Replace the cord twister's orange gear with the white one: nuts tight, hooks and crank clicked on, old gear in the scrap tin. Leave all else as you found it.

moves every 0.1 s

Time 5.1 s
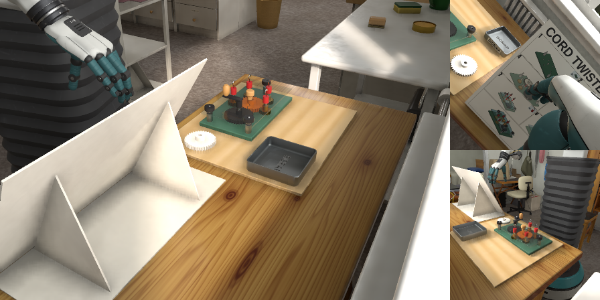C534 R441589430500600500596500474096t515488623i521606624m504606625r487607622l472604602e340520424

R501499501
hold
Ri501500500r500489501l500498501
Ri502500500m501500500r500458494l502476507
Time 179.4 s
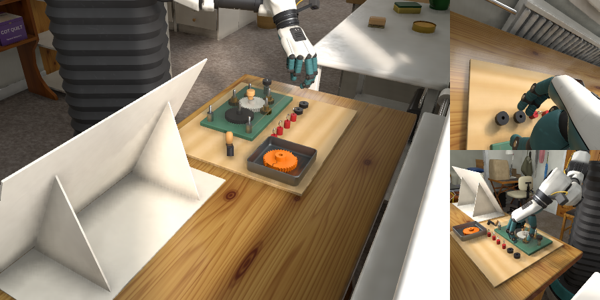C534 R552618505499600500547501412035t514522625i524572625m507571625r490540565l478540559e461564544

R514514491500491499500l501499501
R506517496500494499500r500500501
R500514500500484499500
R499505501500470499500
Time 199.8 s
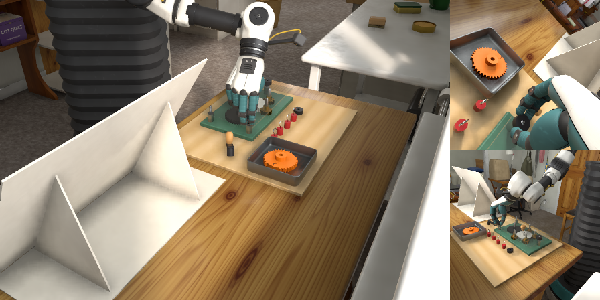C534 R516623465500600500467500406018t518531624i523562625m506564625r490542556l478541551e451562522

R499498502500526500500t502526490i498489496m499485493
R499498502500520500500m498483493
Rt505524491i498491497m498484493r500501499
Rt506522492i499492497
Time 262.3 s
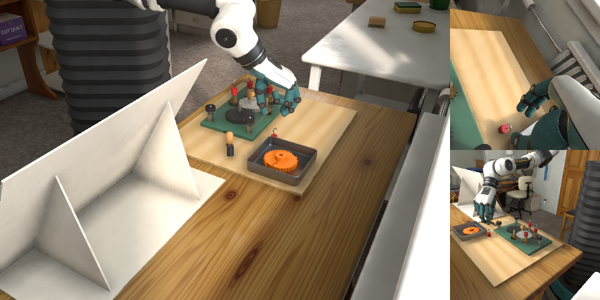C534 R530617460500600501600500509029t515525624i524569625m507569625r490540566l479539560e439548496

R500524500
R499514502
hold
hold
hold
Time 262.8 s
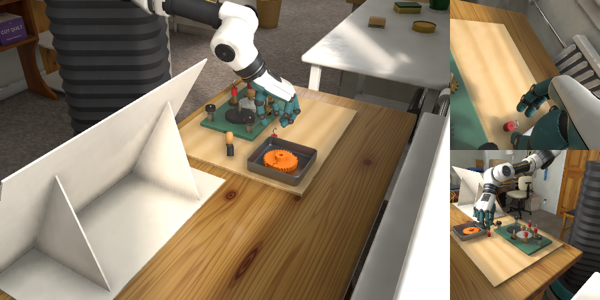C534 R530623460500600500600500508029t515525624i524569625m507569625r490540566l479539560e443550499

R500511501
R502523500
R502526501
R501518501
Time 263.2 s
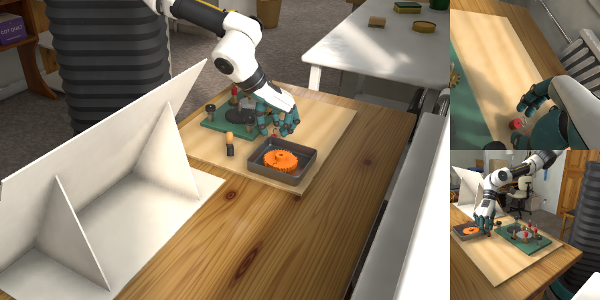C534 R530630459500600501600500508029t515525624i524569625m507569625r490540566l479539560e452549503

R499509502
R499502503
hold
hold
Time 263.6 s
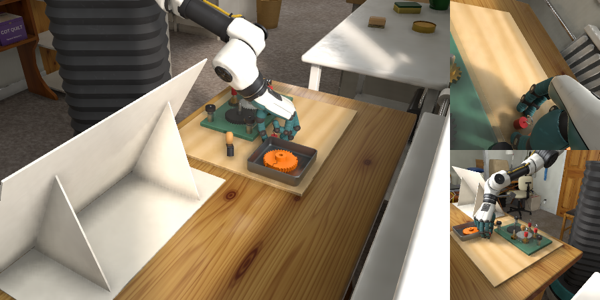C534 R531633459500600501600500508029t515525624i524569625m507569625r490540566l479539560e457547504

hold
hold
R497496502
hold
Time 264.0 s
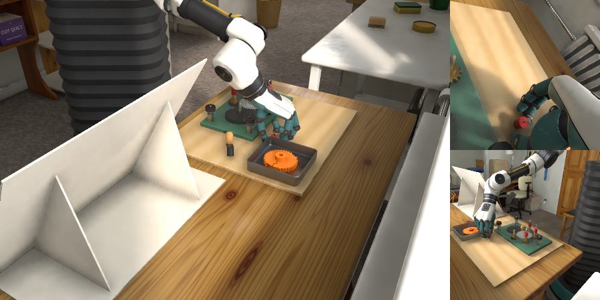C534 R530633459500600500600500509029t515525624i524569625m507569625r490540566l479539560e456547504

hold
hold
hold
Rt500511500i500489500m500489500
Rt500504500i499498500m499499500
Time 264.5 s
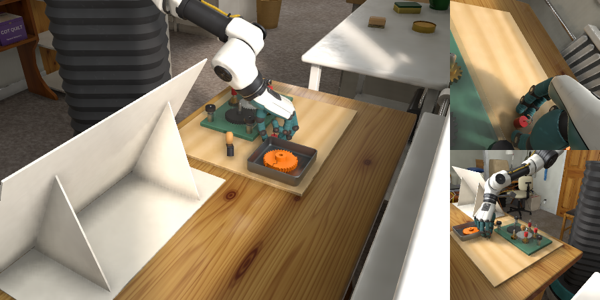C534 R530633459500600500600500508019t515530624i524563626m507563625r490540566l479539560e455548504

Rt500503500i499496500m499497500
Rt500504500i500495500m500495500
Rt500504500i500495500m500495500
Rt500504500i500495500m500495500
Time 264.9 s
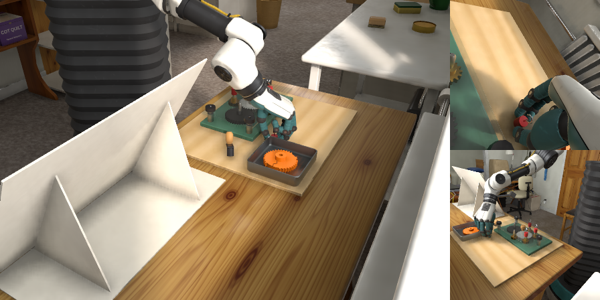C534 R530633459500600500600500508012t515533625i524560626m506560625r490540566l479539560e455548504

Rt500503499i499497499m500499499
Rt501509497i499494498m500496498r500500498l500501498
Rt502515495i499492497m500494497r500500497l501500497
Rt502515495r500500497l501500497
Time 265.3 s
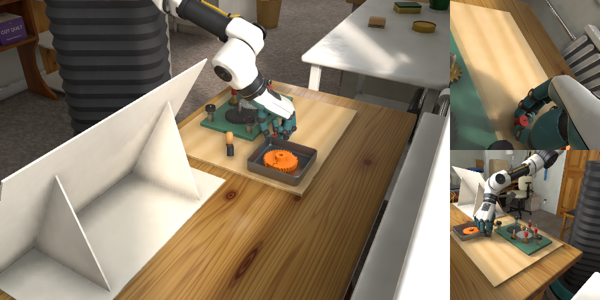C534 R530633459500600500600500508008t515535624i524558625m506559625r490540564l479539557e455548504

R498492502499499500500i498492497m499493497r500500497l501501497
R498482502499498499500r500500497l501500498
R498468503500496499500r500500497l500500498
R498455506500493500500r500500497l500500498
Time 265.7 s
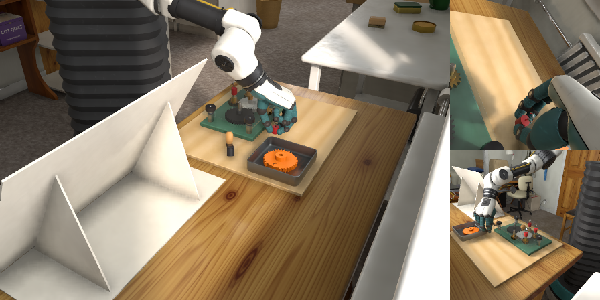C534 R530625459500600500599500512006t516536624i523557625m505557624r490540560l479540554e448550501

R497456519500491500500
R495472540500490500500t500513496r500501497l500501498
R494489556501489500500
R495497560501490500500
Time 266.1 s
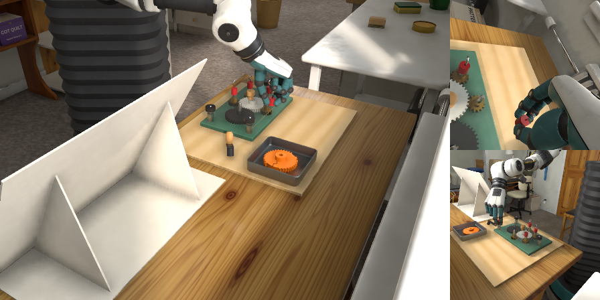C534 R528616475500600499596500526006t515536624i523557625m505558624r490541557l479541552e434551496

R496501553501491500500r499501499l500501499
R497506541501493500500
R498507524
R499504511r500502499
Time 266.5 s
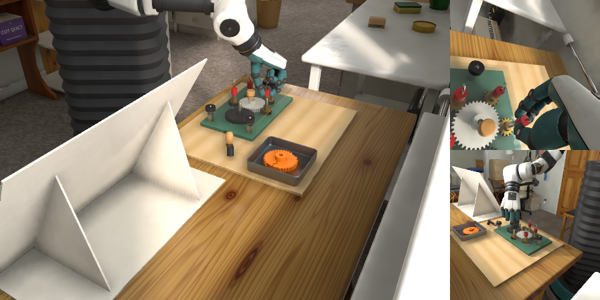C534 R527618490500600500594500534006t515537624i523557625m505558624r490542557l478541551e429556501

hold
hold
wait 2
R500499501
R501499500
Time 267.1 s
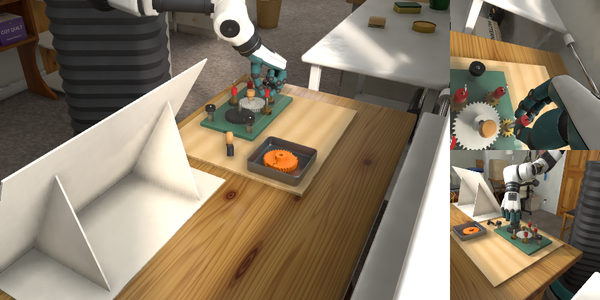C534 R527618490500600500594500534006t515537624i523557625m505558624r490543556l478541551e429556501

hold
hold
hold
R499500502t499512495m501495498
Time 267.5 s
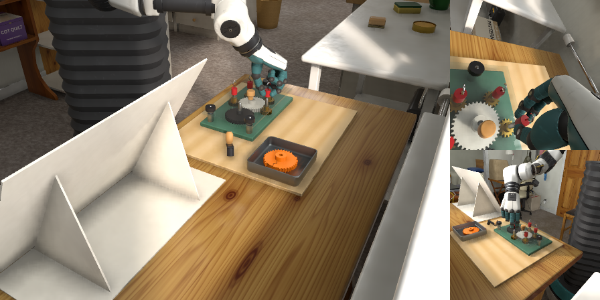C534 R528618489500600500594499534006t515537624i523557625m505558624r490543556l478541551e430556501

R498501502
R498502501
R499503500
R500504501
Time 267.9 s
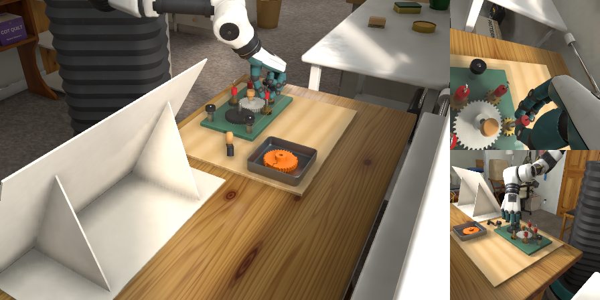C534 R527620489500600500594499534006t513536623i523557625m507559625r490543556l478541551e430557502

R500504501
hold
R499500501
hold
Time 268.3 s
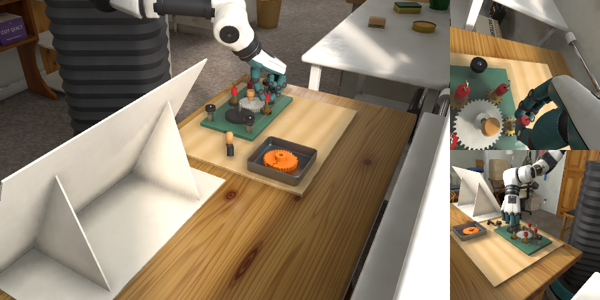C534 R527621489500600500594499534006t513537623i523557625m507559625r490543556l478541551e430557502

Rt502512496m499493497
hold
R500500501
R500502501
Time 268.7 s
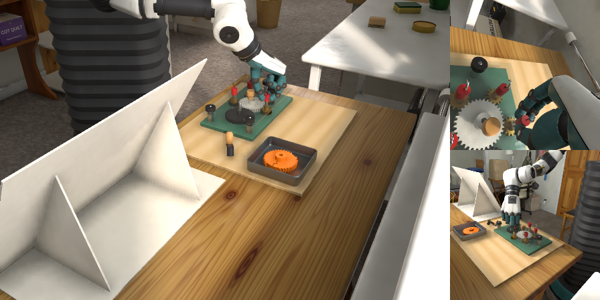C534 R527622489500600500594499534006t514537623i523557625m506558625r490543556l478541551e430557503

R500504501
R499504501
R499503501
R499502501
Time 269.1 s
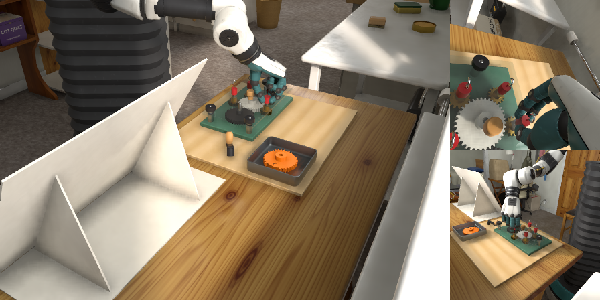C534 R528623490501600500594499534006t514536623i523557625m506558624r490543556l478541551e431558503

R499502501
hold
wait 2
R499499500
R499497500
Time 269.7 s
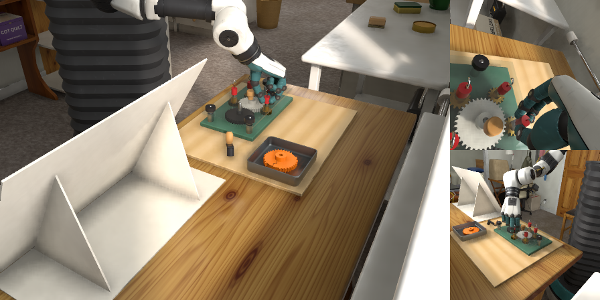C534 R528623490501600500594499534006t514536623i523557625m506558624r490543556l478541551e431558504

R499496501
R499495501
hold
hold
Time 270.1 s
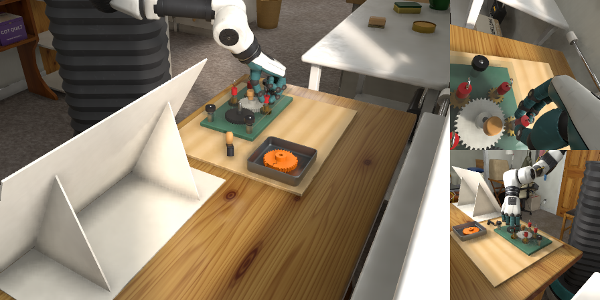C534 R527623490500600500594499534006t514536623i523557625m506558625r490543556l478541551e430558503

R500497501
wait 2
Rt501506498i500497499m500497499
Rt500501500i500499500m500499500
Rt500498500i500502500m500502500
Rt500496500i500504500m500504500
Rt500491500i500511500m500510500r500499502l500499502
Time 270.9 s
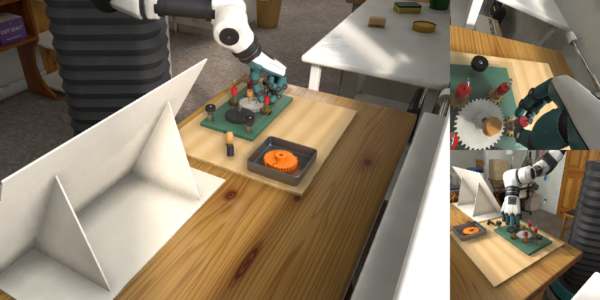C534 R528622489501600500594499534014t514532624i524560625m506561625r490543556l478541551e431558503

R499496501t501490500i500511500m500510500r500500504l500499504
R499484501499500500500t501494500i500507500m501506500r500499504l500499503
R498471499497501500500r500497504l501499505
R491468489493504499500r500497504
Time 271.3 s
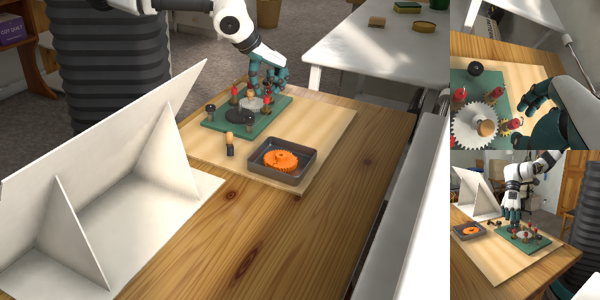C534 R527615489501600497594500533030t515525624i524569625m506569625r490541561l478540557e429556500

R482474477489506498500r500499505l501499504
R474486465486507497500l500500502
R471494457486507497500r500500502l500500501
R469499453486508497500r500500501
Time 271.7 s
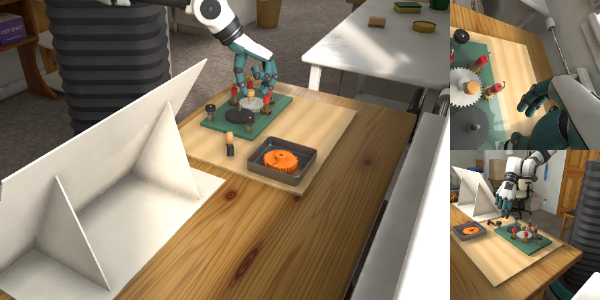C534 R517610473504598479597501523030t515525624i524569625m507569625r490540566l479539559e417546490

R469499453486508497500
R469500455486508497500
R471502458486507497500
R478512468490505498500
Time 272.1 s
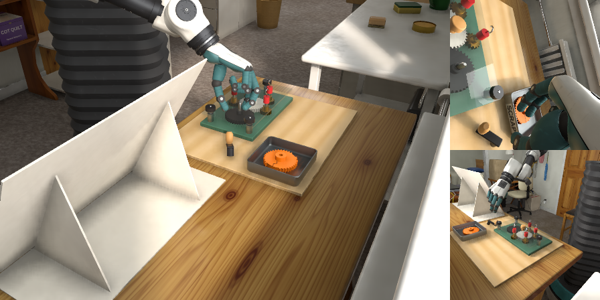C534 R505611454505592461599500513030t515525624i524569625m507569625r490540566l479539559e408535483

R486523481494503499500
R494529492
R499525499
R501515502499500500500
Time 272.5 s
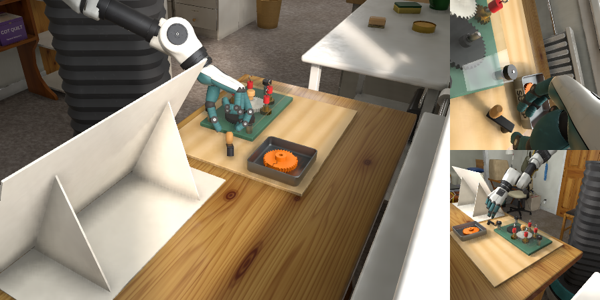C534 R503622450504591458599500511030t515525624i524569625m507569625r490540566l479539559e407545490

hold
R500499501
hold
hold
R500509494500503500500
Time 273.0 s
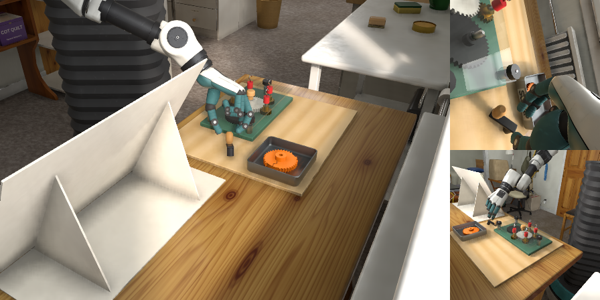C534 R503623450504590457599500511030t515525624i524569625m507569625r490540566l479539559e408547491

R501519488500506500500
R501522488500505500500
R501517492
R500509496
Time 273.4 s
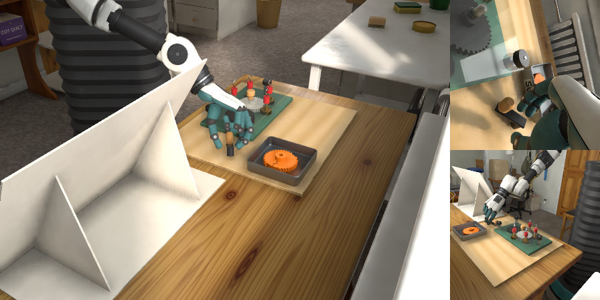C534 R503631446502591458600500505030t515525624i524569625m507569625r490540566l479539559e413553496

R500502500
hold
hold
Rt500510500i500489500m500489500
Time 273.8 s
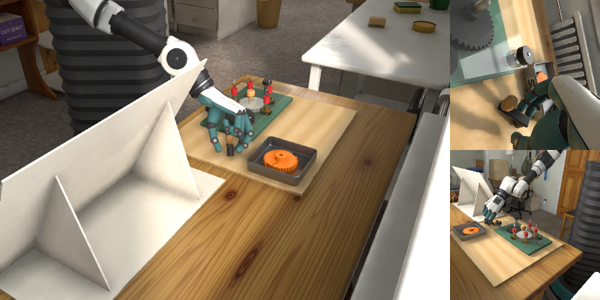C534 R503632445502590457600500505029t515525624i524569625m507569625r490540566l479539559e414554497

hold
Rt500509501i500495500m500493500
Rt500502501i500496500m500496500
Rt501503499i499497499m500498499
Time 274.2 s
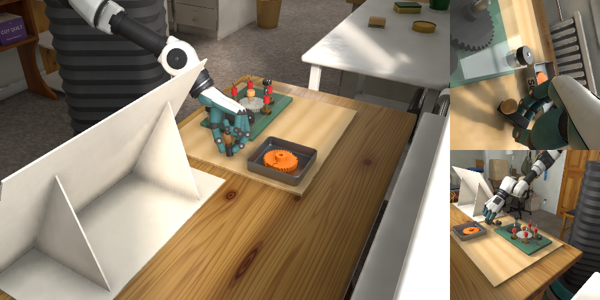C534 R503632445502590457600500505013t515532625i524560626m507560626r490540566l479539559e414554497

Rt501510496i499493498m499494497r500500497l500500498
Rt502517493i498492497m499492496l501500497
Ri499494498m499493497r500500497
R500494502t501516494i499492497m500491496r500500497l501501498
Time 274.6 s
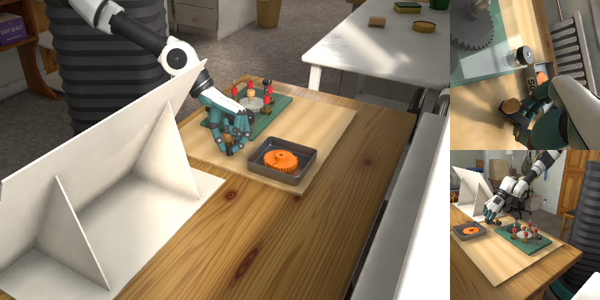C534 R503632445502590457600500505009t515535623i523558625m506559625r490540563l479539557e414554497

R500487503501498500500m500491497r500500497l501500498
R499478503503494501500r500500497l500500498
R499471501505488503500i498493498r500500497l500500498
R499467502507484504500
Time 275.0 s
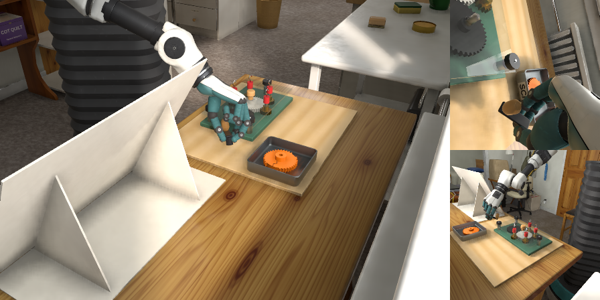C534 R503623446505592462599502516008t515535623i524557625m507559625r490540559l479540554e411546490

R500468505508483505500m499491496r500501498l500501498
R502475513508483505500
R505484522508483505500
R505492529508484504500r500501499l500501499
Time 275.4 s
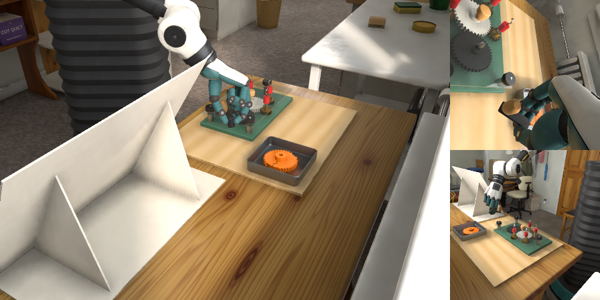C534 R504616452506596473592505539008t515535623i523557625m506559625r490541558l479541552e413531481

R506495533508483504500
R507496534508483504500
R507497533508483504500r499501499l500500499
R507498533508484504500
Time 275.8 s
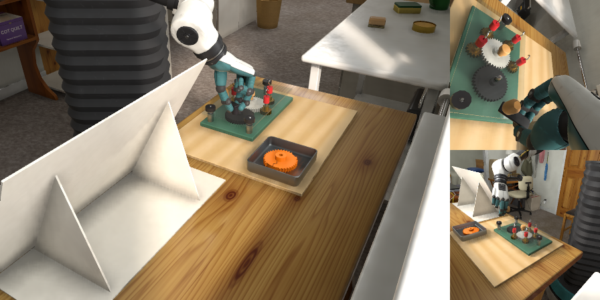C534 R507615465506599485580504560008t515535623i523557625m506559625r490542556l478542551e417532481

R507498534508483505500
R507498534508483505500
R507498533508483505500
R506502528507486504500
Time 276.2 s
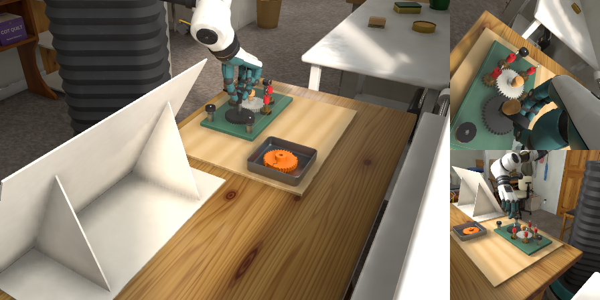C534 R509615478502600496563502577008t515535623i523557625m506559625r490542556l478541551e424540486

R504507521505490503500
R502508513503494502500
hold
R500500502
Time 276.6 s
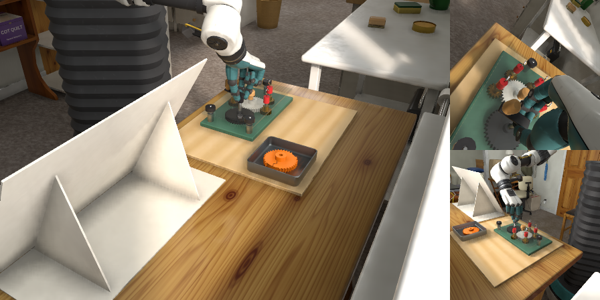C534 R510618483500600500557500582008t515535623i523557625m506559625r490542556l478541551e429546491

hold
hold
R499498502496500495500
R498498503493500490500
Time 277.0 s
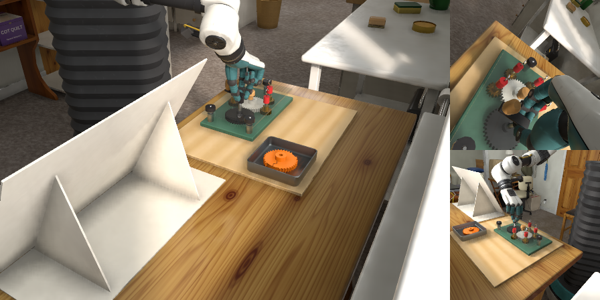C534 R511618483504600497557500582008t515535623i523557625m506559625r490542556l478541551e428546491

R498498503494500492500
R499499502498500496500t501515495m500490495r500501500
hold
R500501501
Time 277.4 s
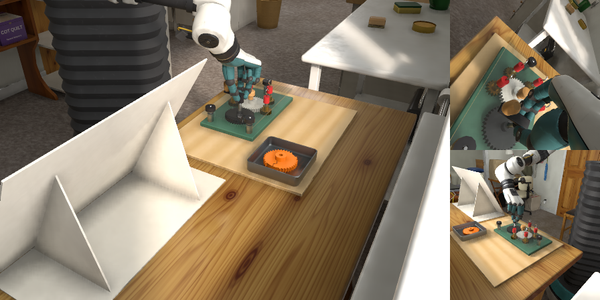C534 R510618483510599494557499582009t515534624i523557625m507558625r490543556l478541551e423544489

R500501501
R500502501
R500503501t501516494i499495498
R500504501
